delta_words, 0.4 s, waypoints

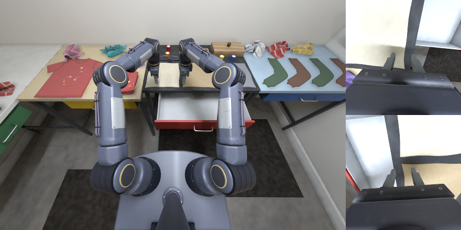R 73 558 614, 0 100 1, 0 -1 100, 43. L -112 558 617, 0 100 1, 1 1 -100, 44. Base. Head 0 60. Camera 1426, 0 86 51, 100 0 0

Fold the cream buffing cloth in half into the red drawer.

R left 3 down 5 away 8 tipnear 1 L left 3 down 6 away 9 tipnear 1 B586537500
